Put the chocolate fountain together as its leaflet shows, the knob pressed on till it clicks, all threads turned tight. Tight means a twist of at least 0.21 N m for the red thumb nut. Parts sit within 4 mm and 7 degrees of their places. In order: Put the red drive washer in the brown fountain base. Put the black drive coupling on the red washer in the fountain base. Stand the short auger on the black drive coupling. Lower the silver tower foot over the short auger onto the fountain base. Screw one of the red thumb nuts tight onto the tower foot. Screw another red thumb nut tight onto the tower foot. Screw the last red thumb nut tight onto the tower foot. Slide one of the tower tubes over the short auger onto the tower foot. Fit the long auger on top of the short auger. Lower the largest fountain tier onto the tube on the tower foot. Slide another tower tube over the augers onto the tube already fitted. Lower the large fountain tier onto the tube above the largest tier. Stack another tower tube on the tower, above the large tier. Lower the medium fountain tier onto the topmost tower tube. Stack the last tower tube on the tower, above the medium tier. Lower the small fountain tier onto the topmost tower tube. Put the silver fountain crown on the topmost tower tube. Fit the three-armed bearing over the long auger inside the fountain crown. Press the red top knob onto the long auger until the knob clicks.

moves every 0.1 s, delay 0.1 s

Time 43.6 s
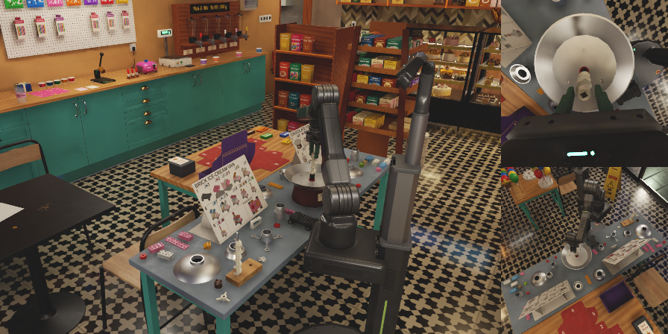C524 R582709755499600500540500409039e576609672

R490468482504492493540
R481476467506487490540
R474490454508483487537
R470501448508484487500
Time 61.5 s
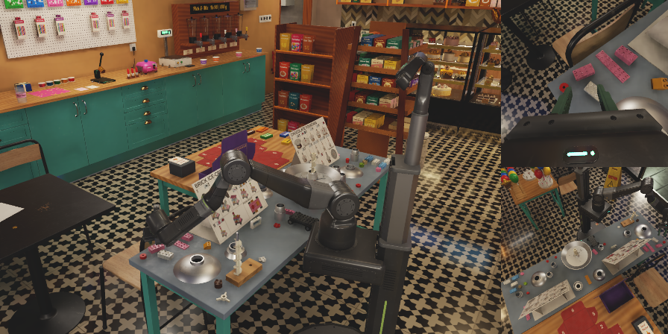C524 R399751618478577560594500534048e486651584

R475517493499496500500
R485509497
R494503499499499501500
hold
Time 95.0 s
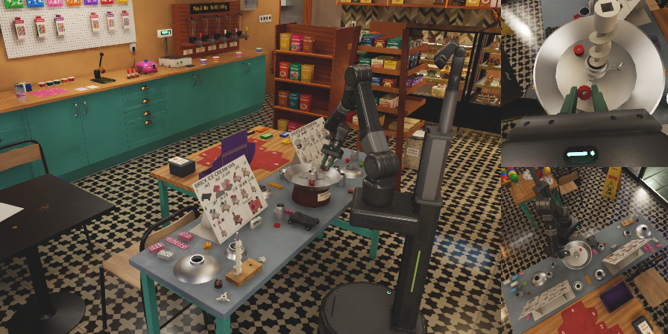C524 R597733760457579457429500570026e625603743

hold
hold
hold
R500503499
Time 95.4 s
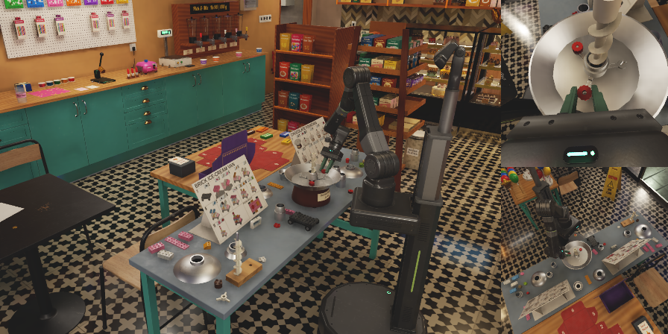C524 R597734760457579457429500571026e625603743

R500507499499500501500
R501509499
R501510499
R500509499
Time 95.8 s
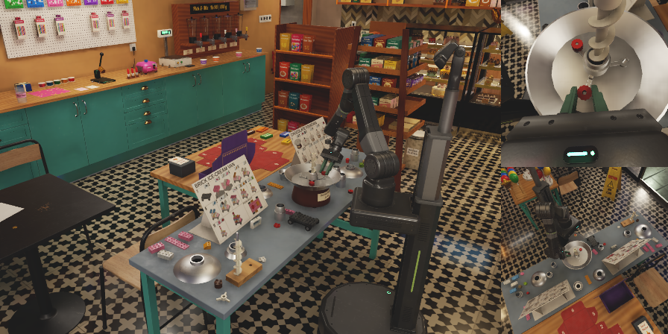C524 R597738760456578456429500570027e624606747

R500508499
R500505499
hold
hold
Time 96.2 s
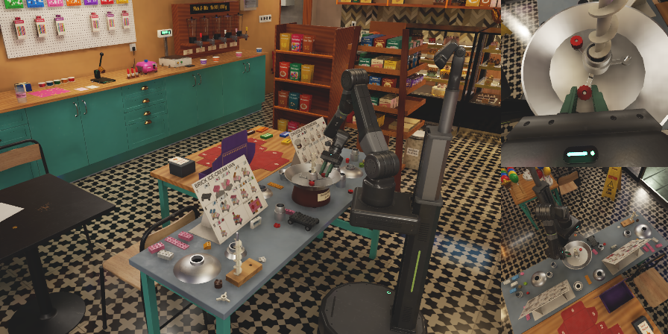C524 R597740760456578456429500570026e623607748

R500502500500512499500
R499502500500524499500
R499502500500528499500
R500502500500528499500
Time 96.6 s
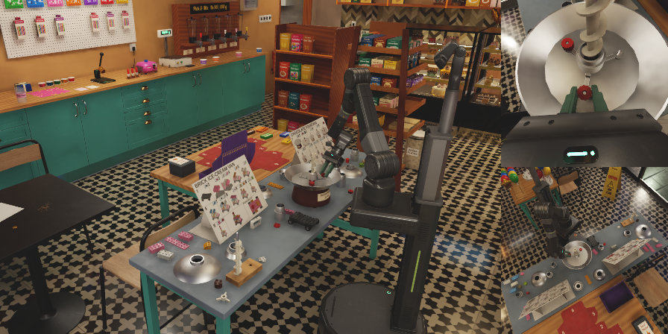C524 R597740760446578470451500587026e627605746

R500502500500528499500
R500502500500526499500
R500502500500517499500
hold
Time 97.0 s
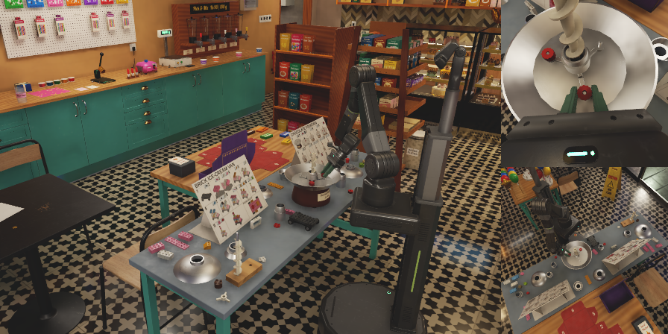C524 R597740761439578490483500599026e631602744

hold
R501502499500500499510
R501502499500500499505
hold
hold
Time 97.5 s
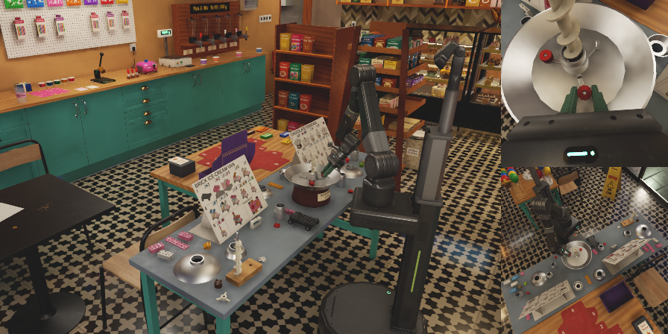C524 R597740761439578491485500599026e631602743

hold
hold
R501499500500498500500
R510501504500488500500
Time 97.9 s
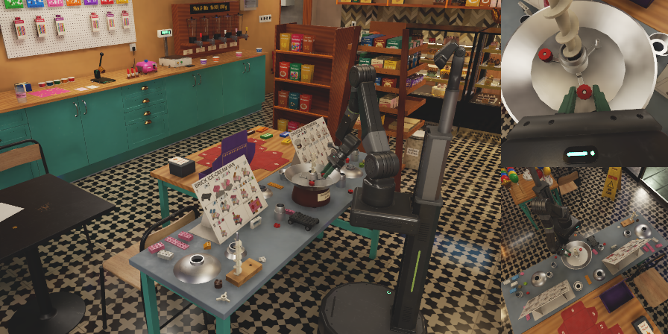C524 R597740761439579491485500599031e631602744

R515502507500480500500
R493501499500486500500
R468501488500495500500
R470500486
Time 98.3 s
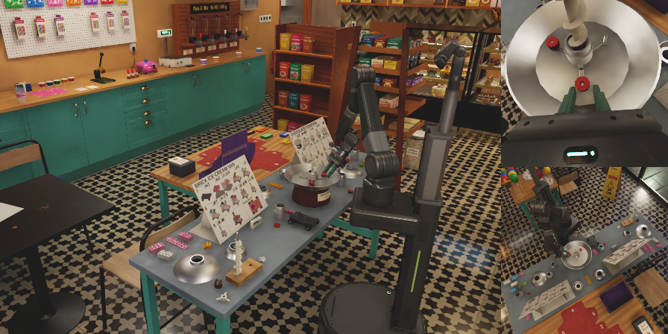C524 R597741761442579478465501594032e627604746

R493500491
R523499503
R539499512
R529499512
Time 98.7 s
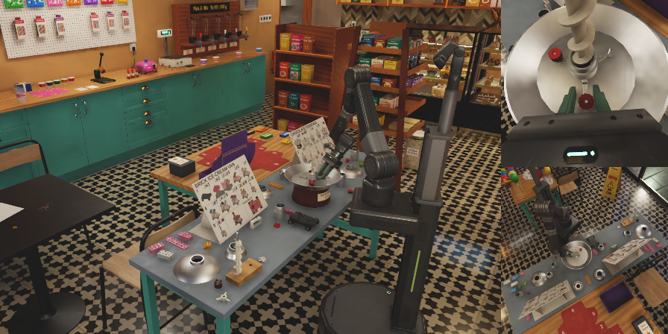C524 R595741759442579478465500594032e628604746

R505499506
R477500495
R461500486
R471500486
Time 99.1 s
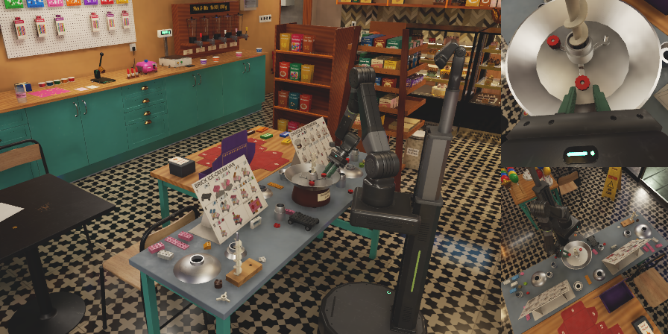C524 R597741761442579478465501594032e627604746

R494500492
R523499503
R539499512
R529499512
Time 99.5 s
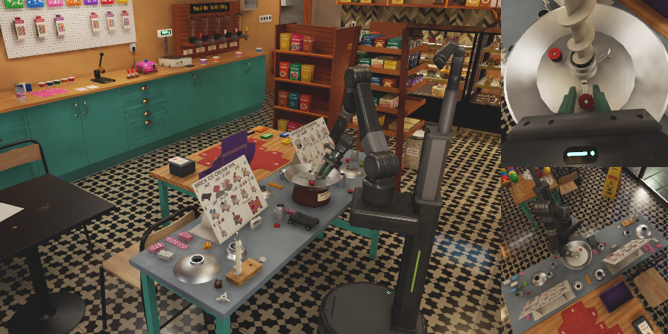C524 R595741759442579479466500594032e628604746

R506499506
R477500495
R461500486
R472500486
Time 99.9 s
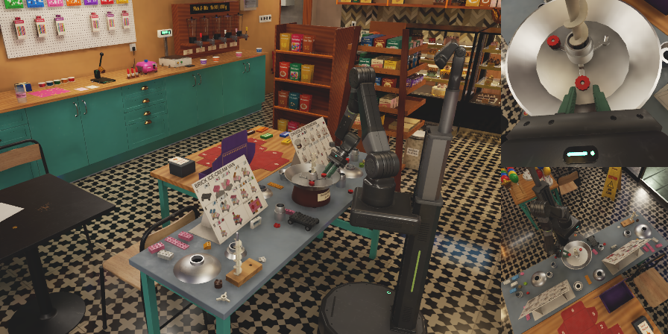C524 R596741761442579478465501594032e627604745

R495500492
R523499503
R539499512
R529499512
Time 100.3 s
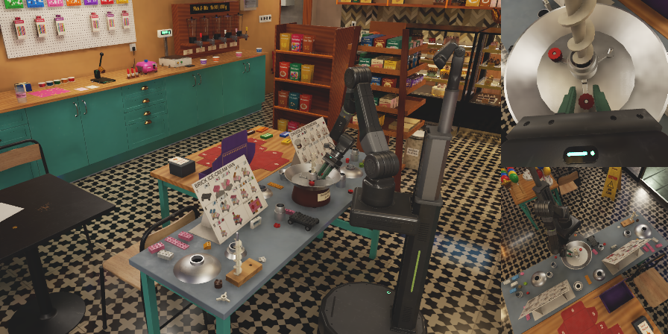C524 R595741759442579479466500594032e628604746

R506499506
R477500495
R461500486
R471500486
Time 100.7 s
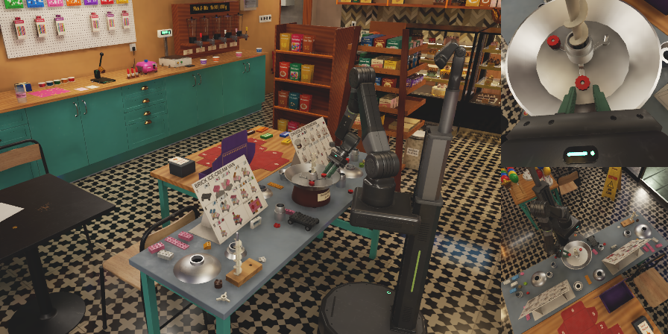C524 R599741762442578478465501594032e630605747

R494500492
R523499503
R540499512
R529499512
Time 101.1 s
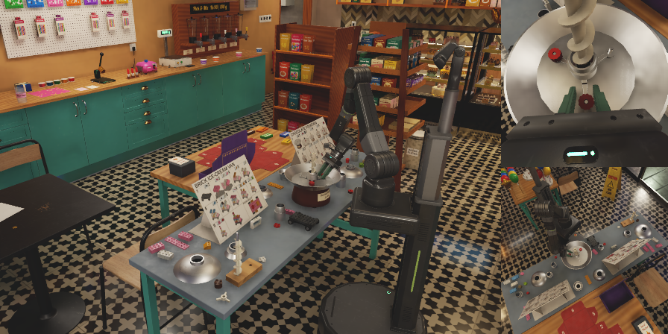C524 R598741760442579478466500594032e631604747

R506499506
R477500495
R461500486
R471500486
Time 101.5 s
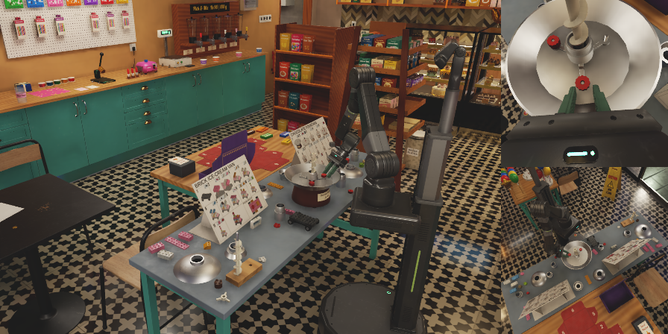C524 R596741761442579478465501594032e627604745

R494500492
R523499503
R539499512
R529499512
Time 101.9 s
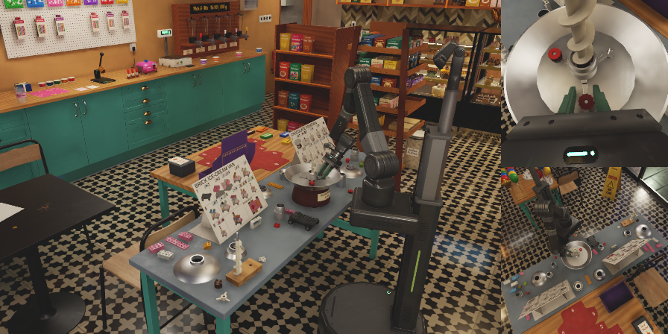C524 R598741760442579478465500594032e631604747

R510499508
R499500504
hold
hold
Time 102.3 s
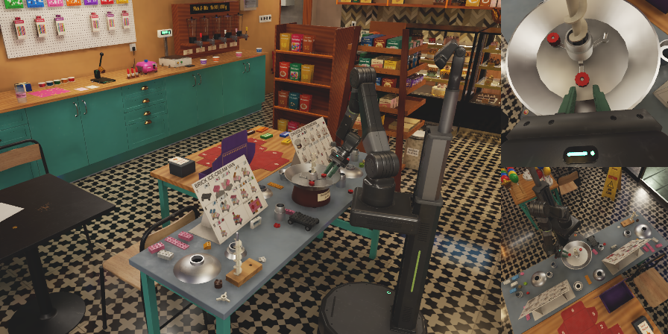C524 R603741763442579478465500594031e633605748

hold
R478499490
R460499483
R469500485
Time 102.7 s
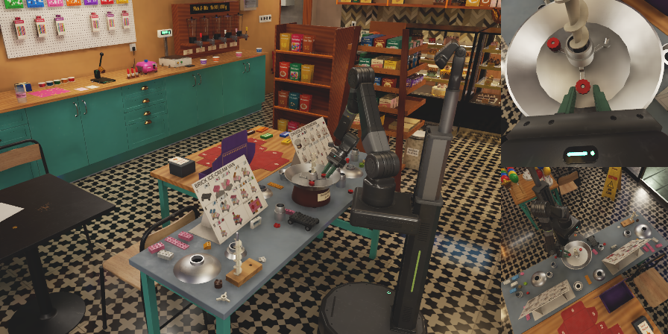C524 R597741761442579478465501594032e630605747

R494500492
R523499503
R540499512
R529500512
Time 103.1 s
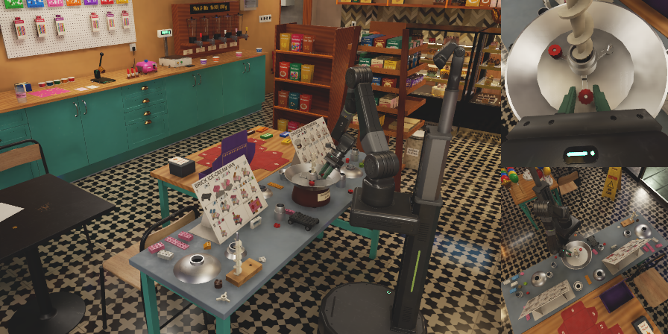C524 R598741760442579479466500594032e628604745

R506499506
R477499495
R461500486
R471500486
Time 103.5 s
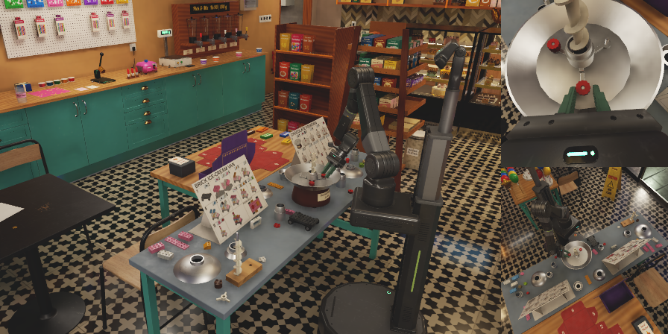C524 R596741761442579478465501594032e630605747

R494500492
R523499503
R540499512
R529499512
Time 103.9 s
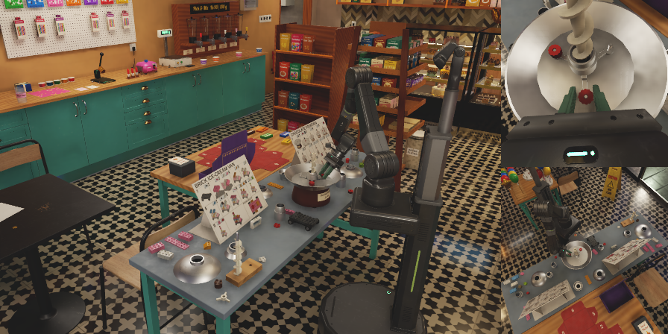C524 R598741760442579478465500594032e628604746

R506499506
R477500495
R461500486
R471500486
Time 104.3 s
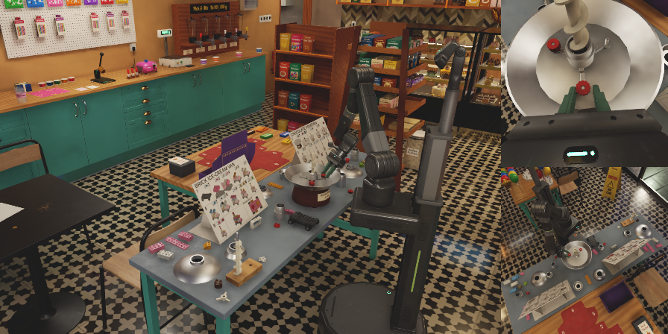C524 R594741760442579478465501594032e627604745

R494500492
R523499504
R540499513
R529499512
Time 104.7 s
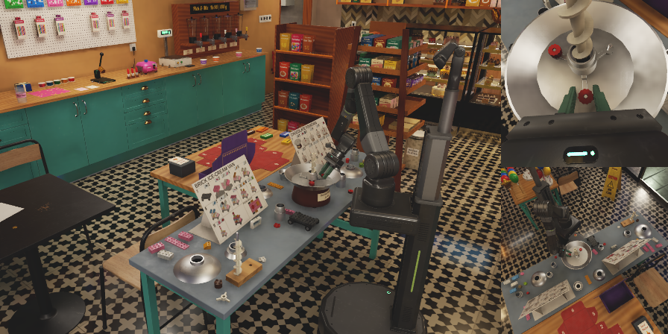C524 R598741760442579478465500594032e628604746

R505500505
R476500494
R461500486
R472499486
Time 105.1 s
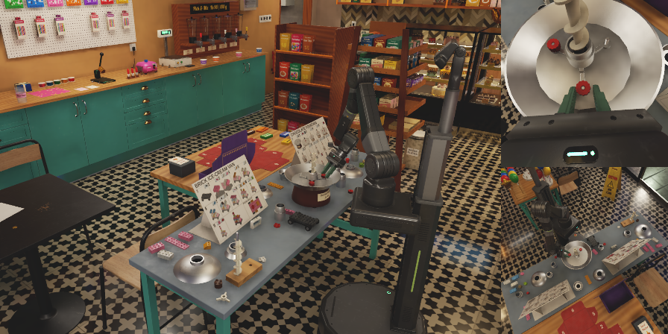C524 R596741761442579478465501594032e630605747

R494499492
R522499504
R537500512500500500503
R517500506
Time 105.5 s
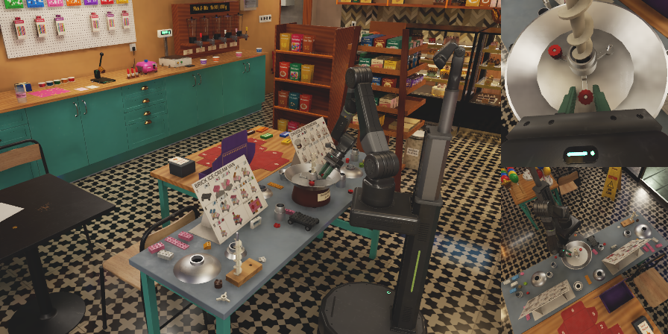C524 R597741760442579478465500594032e628604746

R487499496500498500500
R482499493501490500500
R494500496501482500500
R501500498500478500500
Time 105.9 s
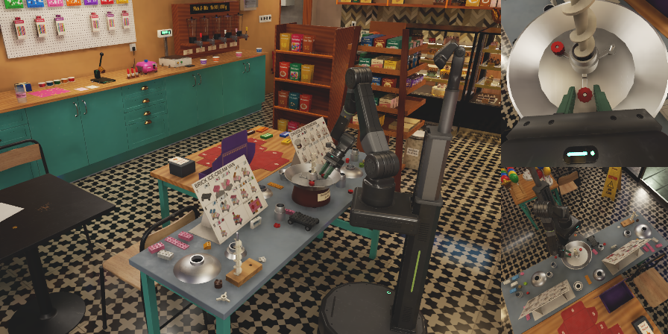C524 R596741760446579471452500588034e627605747

R501499498500479500500
R500499497500487500500
R501500498
R501500499
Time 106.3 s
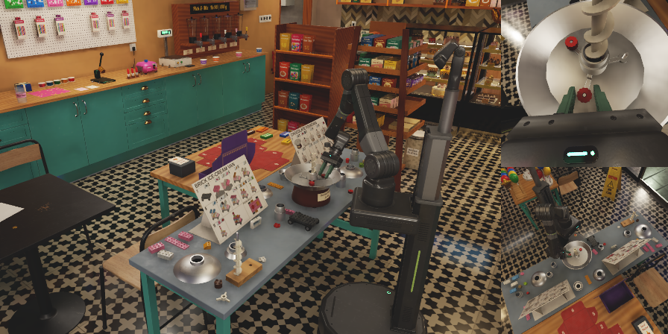C524 R596741759453579460435500576034e624607748

hold
R500499499500500500466
hold
hold
hold
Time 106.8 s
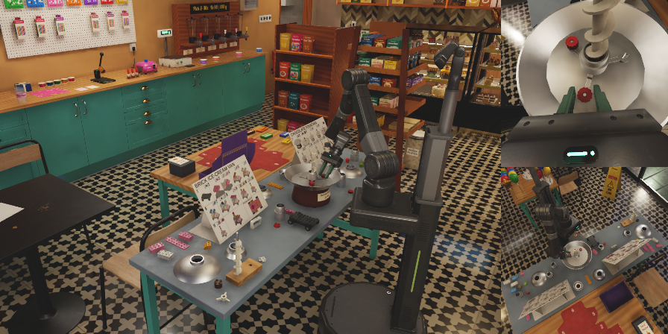C524 R596741759453579460435500576027e624607748

hold
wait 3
R500500500500510500500
R499500501500519500500
R499500501500523500500
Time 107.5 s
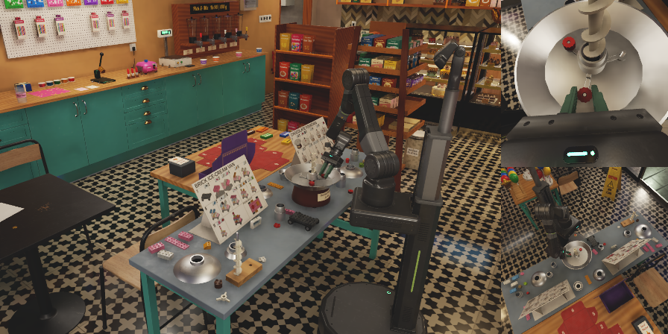C524 R596741760448579467446500584027e626606748

R499500501500524500500
R499500501500524500500
R499500501500524500500
R500500501500525500500
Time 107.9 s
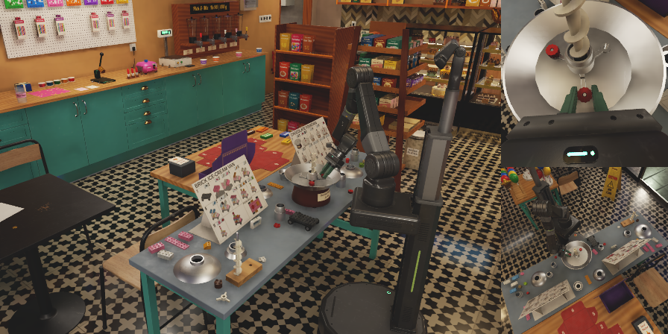C524 R596741760440579483473500596027e629604746

R500500501500524500500
R500500501500516499500
hold
hold
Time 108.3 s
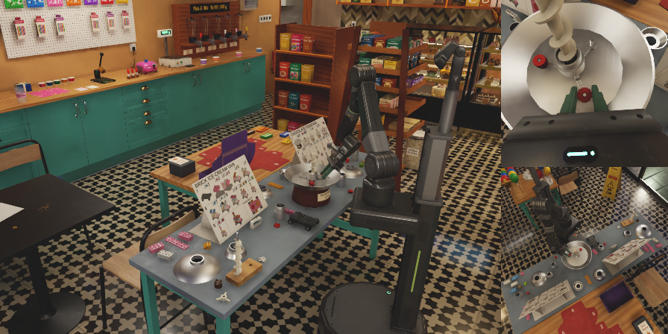C524 R596741761439579499498500600027e631602743

R500499499500502500517
hold
hold
hold
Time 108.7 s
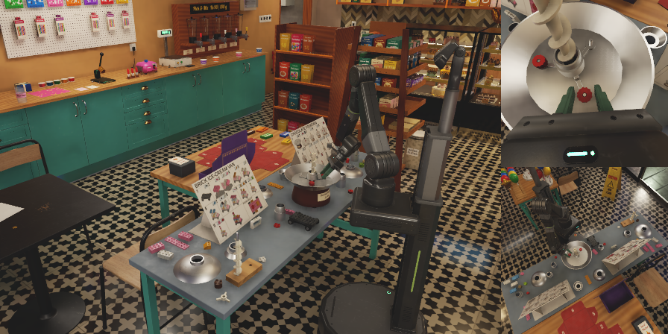C524 R596741761439579499499500600044e631602743

hold
hold
R506497500
R512493500
R521484500
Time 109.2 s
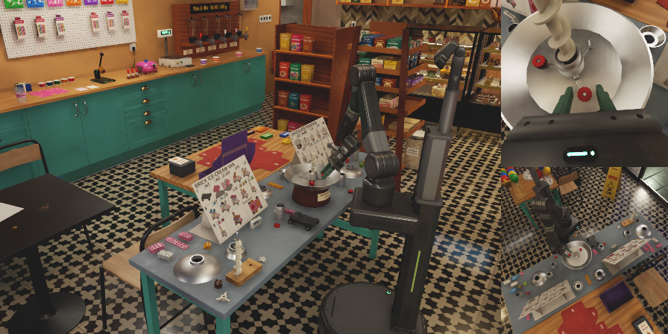C524 R597740761439579500500500600044e632601743

R528476500500499500504
R536469501
R543469503500498500500
R549484506500496500500
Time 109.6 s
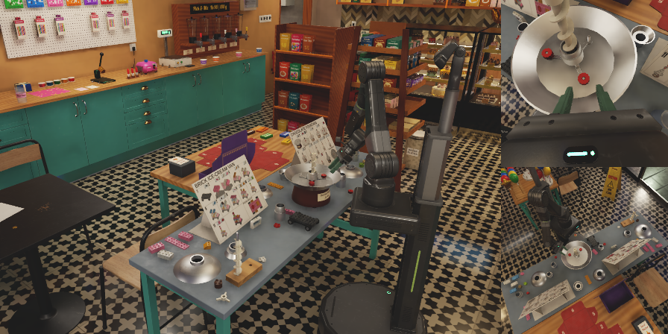C524 R609731762438579499499500600044e640595733

R553503509500495500500
R549522513500496500500
R541537514500496500500
R532547515500496500500
